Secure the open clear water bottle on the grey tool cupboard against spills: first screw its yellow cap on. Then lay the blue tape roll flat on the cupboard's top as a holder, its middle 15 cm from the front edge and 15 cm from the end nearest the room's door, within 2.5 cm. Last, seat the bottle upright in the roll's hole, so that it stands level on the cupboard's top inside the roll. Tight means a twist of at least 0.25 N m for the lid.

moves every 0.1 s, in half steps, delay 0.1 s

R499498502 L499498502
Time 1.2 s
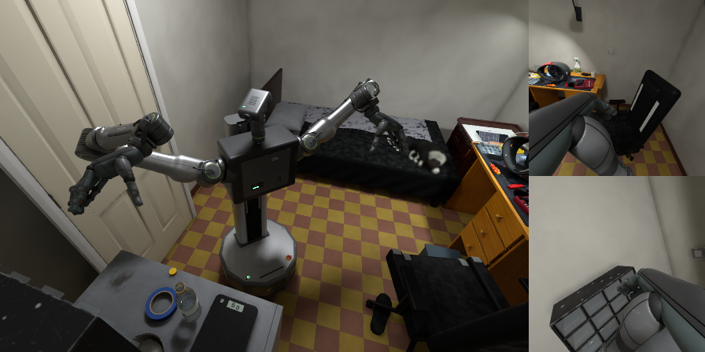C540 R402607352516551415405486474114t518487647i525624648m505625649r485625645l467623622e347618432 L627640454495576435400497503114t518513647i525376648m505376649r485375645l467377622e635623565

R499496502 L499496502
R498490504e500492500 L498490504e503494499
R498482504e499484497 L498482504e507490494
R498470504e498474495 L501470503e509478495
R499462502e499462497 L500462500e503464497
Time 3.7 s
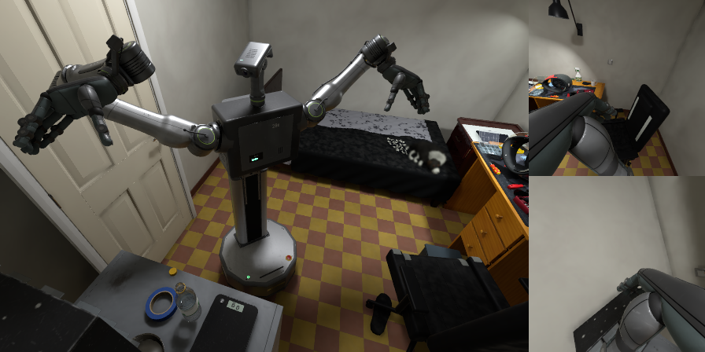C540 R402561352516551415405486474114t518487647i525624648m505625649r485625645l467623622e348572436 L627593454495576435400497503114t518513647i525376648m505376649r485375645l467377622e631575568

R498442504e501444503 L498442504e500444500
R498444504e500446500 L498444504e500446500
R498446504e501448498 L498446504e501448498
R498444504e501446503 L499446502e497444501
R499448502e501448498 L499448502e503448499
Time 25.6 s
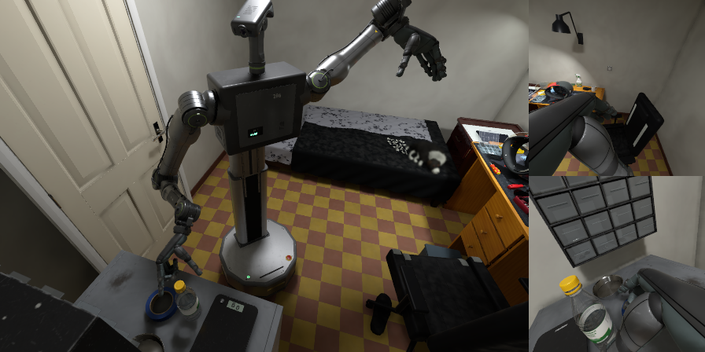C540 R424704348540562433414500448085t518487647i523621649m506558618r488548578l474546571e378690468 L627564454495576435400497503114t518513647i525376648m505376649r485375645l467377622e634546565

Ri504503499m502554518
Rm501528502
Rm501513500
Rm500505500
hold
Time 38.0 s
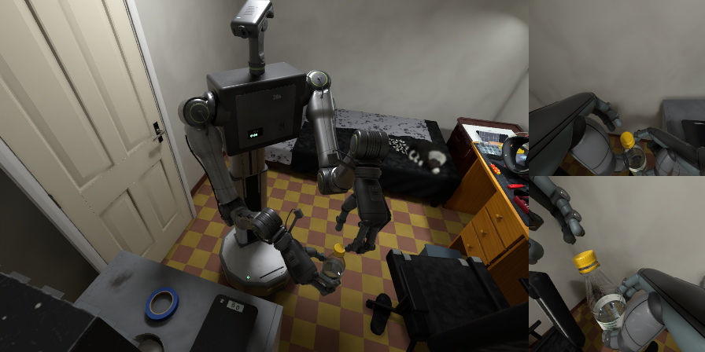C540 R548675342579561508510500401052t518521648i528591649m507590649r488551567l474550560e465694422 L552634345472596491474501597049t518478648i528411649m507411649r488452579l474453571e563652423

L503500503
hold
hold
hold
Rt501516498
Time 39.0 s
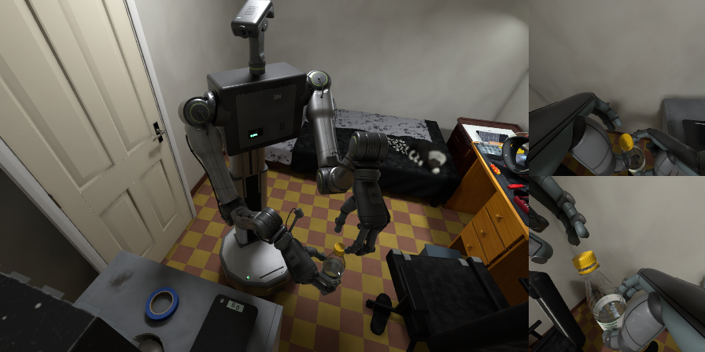C540 R548675342579561508510500401052t518521648i528590649m507591649r488551567l474550560e465694422 L552634344472596492473500596049t518478648i528411649m507411649r488452579l474453571e562652423

hold
L494506498t500498500
L490516493t500493499i500503500m500502500r500500499
L488524493t500498500i500501500m500501500r500500499
L489528495t500496500i500502500m500502500
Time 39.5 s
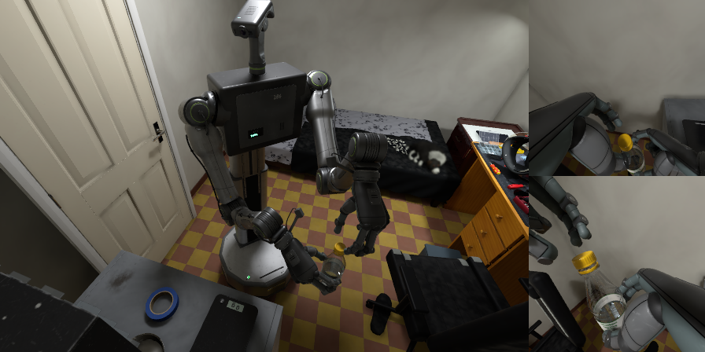C540 R548674342579561508510500401052t518521648i528590649m507591649r488551567l474550560e465694422 L551635344472596492473500596046t518476648i528412649m507412649r488452579l474453571e562652423

L493526497t500501500r500500501
L496524500t500501500r500500501
L499516502
hold
hold
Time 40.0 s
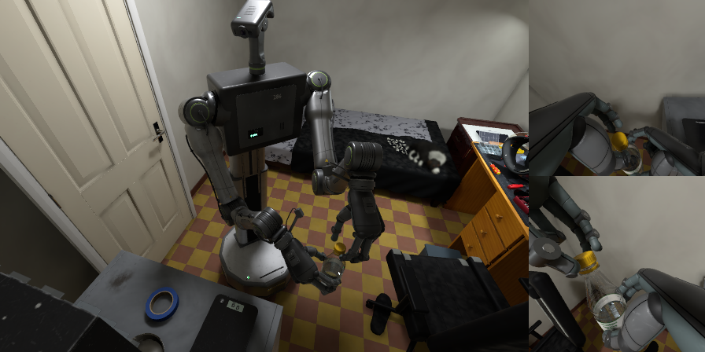C540 R548674342579561508510500401052t518521648i528590649m507591649r488551567l474550560e465694422 L550641342472596492473500596043t518474648i528414649m507413649r488452579l474453571e558656425

hold
Lt500499500i500502500m500501500
Lt500495500i500505500m500505500
hold
Lt500496500i500505500m500505500
Lt500496500i500505500m500505500
Lt500496500i500505500m500505500
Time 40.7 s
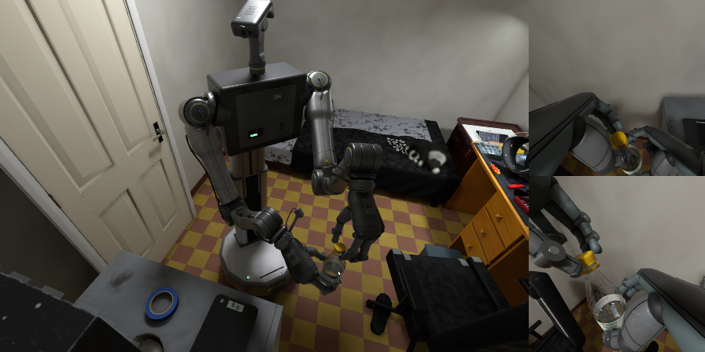C540 R548674342579561508510500401052t518521648i528590649m507591649r488551567l474550560e465694422 L550641342472596492473500596034t518470648i528419649m507418649r488452579l474453571e558656425

Lt500496500i500505500m500505500
Lt500499500i500505500m500505500
Lt500501500i500503500m500499500
Lt501486496i499506498m500505497r500500498l501500499
Lt502471491i498511496m499511495r500500496l501500497
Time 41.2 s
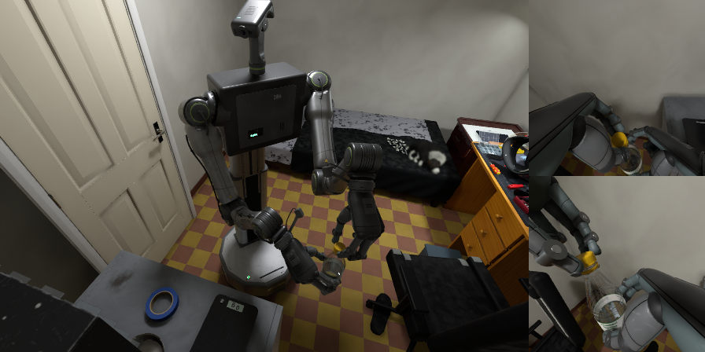C540 R548674342579561508510500401052t517521648i528590649m507591649r488551567l474550560e465694422 L550641342472596492473500596027t518469648i528425650m507424649r488452579l474453571e558656425

Lt503467488i498514495m499514494
Li498514495r500500496l501499497
Lt504469489i498515495m500516494r500500497l501499497
Li497516495r500500497
Lt504468488i497516494r500499497l500500497
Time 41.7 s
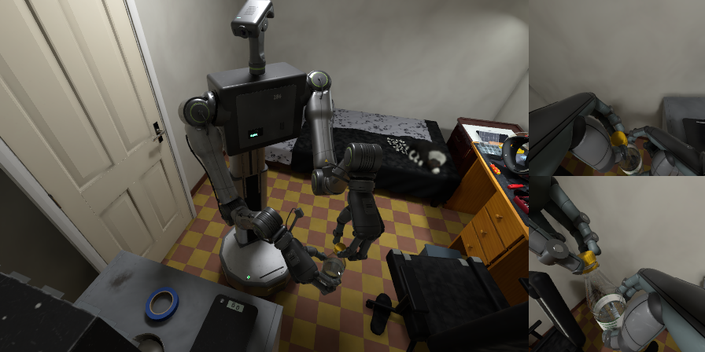C540 R548674342579561508510500401052t518521648i528590649m507590649r488551567l474550560e465694422 L550641342472596492473500596022t518465647i528426649m507424648r488452574l475452566e558656425

Lt504467487r500499497
Lt504466487i498517494m499517493r500499497l500500497
Lr500499497l500499497
R499498502497496501500 L500498504500504500500t504465486
R500498500497488501500 L498498504500514500500r499499498
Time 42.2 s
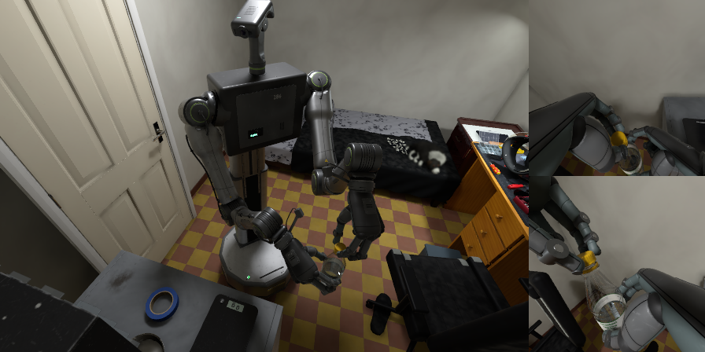C540 R548674342579561508510500401052t518521648i528590649m507590649r488551567l474550560e465694422 L550641342472596492473500596022t518465648i529426649m506424648r489451569l475452562e558656425

R501498498500478500500 L499498502500526500500
R502496496500466500500 L500498500500538500500
R502498496500460500500 L502498501499544502500r500498499l500499499
R502496496500456500500t500516497m501493498 L500498500499548502500
R502496496500456500500 L500496500499550502500
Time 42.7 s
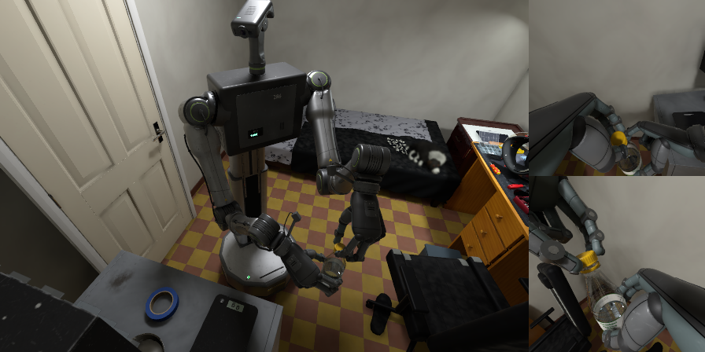C540 R549675342576562521527500404052t518521648i528590649m507590649r488551567l474550560e459692413 L550642342472596497491500600021t518464647i529426649m506424648r488450567l474451561e564655425

R502496496500456500500 L499496502499550502500
R502496496500456500500 L499496502501550503500
R503496497500456500500 L501496503499548502500i496518493
R503496497500456500500 L501496503500548500500
R503496497500456500500 L499496502500550500500
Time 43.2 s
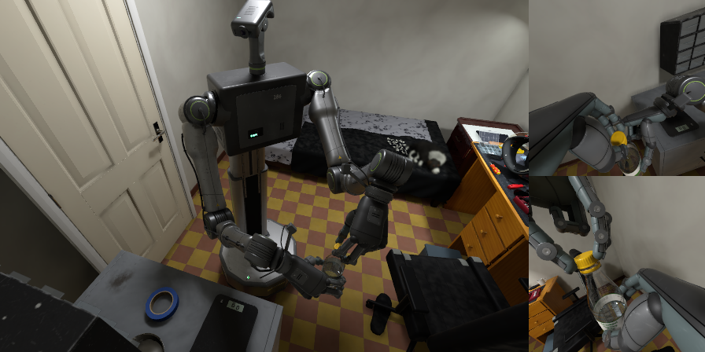C540 R549675342565562544556500417052t518521648i528590649m508590649r488551567l474550560e453685398 L549642342472596508527500596021t519464647i529426649m506424648r488449567l474450560e574649423

R503496497500456500500 L499496502500550500500
R503496497500456500500 L499496502499550502500
R505496498500456500500 L499496502499548502500
R506494501500456500500 L499496502499548502500
R506494501498456499500 L499496502500548500500
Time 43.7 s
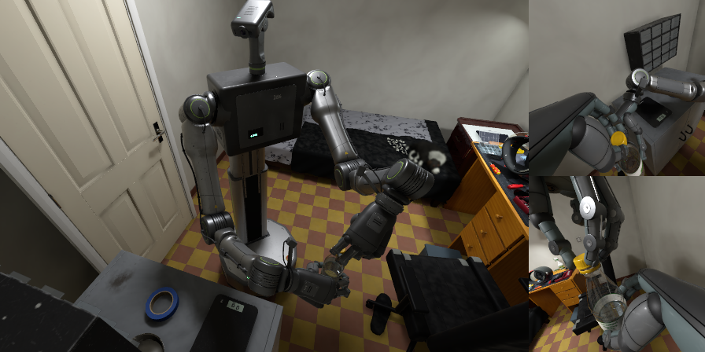C540 R549675341548562562579501439052t518521648i528590649m508591649r488551567l474550560e455675386 L549642342477596517559500581021t518464648i528426649m506424648r488449567l474450560e578641420

R506494501498456499500 L498496504500550500500
R506496501500456500500 L497496503500550500500
R506496501500456500500 L497498503500550500500
R508496501500456500500 L497496503500548500500
R508496501497456501500 L498496506500548500500
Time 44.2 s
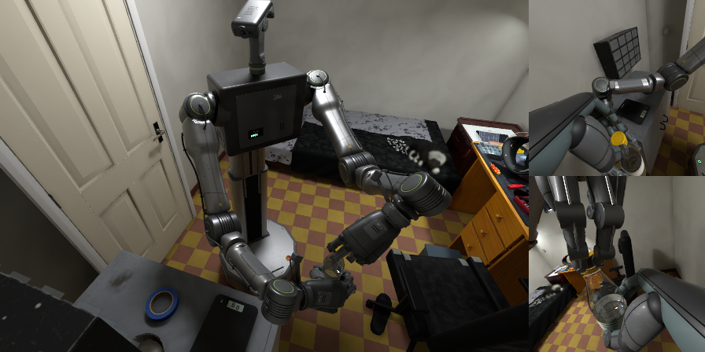C540 R549675341526561575594501467052t517521648i528590649m508591649r488551567l474550560e463662376 L549642342484596524584500555021t519464648i528426649m506424648r488449567l474450560e579629415

R507494503497458501500 L498496506500546500500
R507494505497464501500 L498496506500542500500
R504494506499472502500 L498496506500532500500t502466486m501517493
Rt503516498m499492498
L499496508500508500500
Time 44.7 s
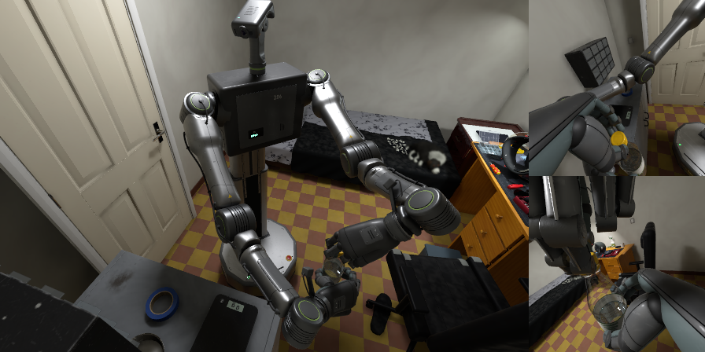C540 R550675341504562579600500495052t516521648i528590649m508591649r488551567l474550560e476644369 L549642342492596528597500526021t518464648i528426649m506424649r488449567l474450560e575615410

hold
hold
hold
hold
hold
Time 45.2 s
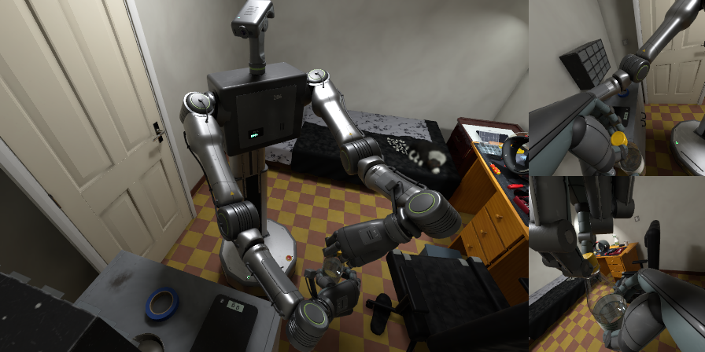C540 R550675341501562579600501498052t517520648i528590649m507591649r488551567l474550560e477641368 L549642342493596528597501523022t518465647i528426649m507424649r488449567l474450560e575613409

R498496510 L499496508
R497494512 L498496510
hold
hold
L500496509
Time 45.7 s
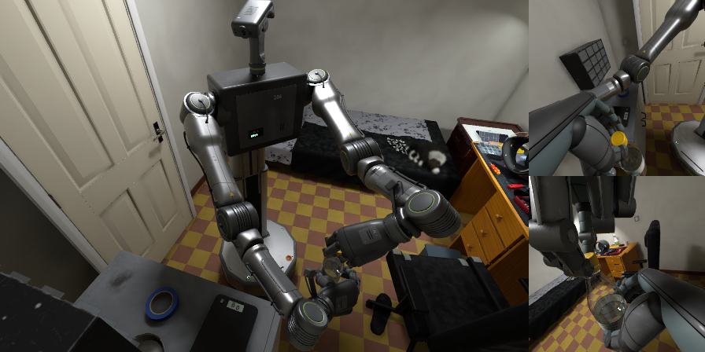C540 R550675341501562579600501497052t517520648i528590649m507591649r488551567l474550560e477643368 L549642342493596528597501523022t518465647i528426649m507424649r488449567l474450560e575613409

hold
hold
R499496506500502500500 L499496506500498500500t502470489i497515495m500515494
R499496508500506500500 L499496506500494500500t501487497i499506498m500506498
R497496507500508500500t504516497 L499496506500492500500t500501500i500499500m499500500
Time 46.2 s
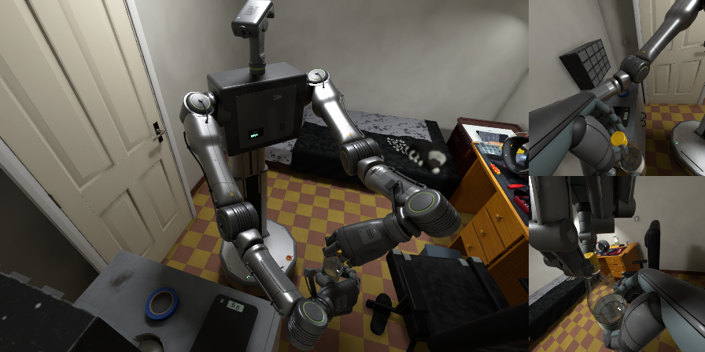C540 R550674342502562579600501497052t517520648i528590649m507591649r488551567l474550560e477643369 L549642342493596528597501523022t518465647i528426649m507424649r488449567l474450560e575613410

R497496507499510502500 L500498509500490500500m500499500
R496496505499514502500 L500498509500484500500i500499500
R496496505500522500500 L501498507500478500500t501500500i500499500m501499500
R494498504500532500500 L501498507500468500500t501501500i500498500m500498500
R493496506500540500500 L501498507500462500500t501505500i500493500m500494500r500501502l500501502
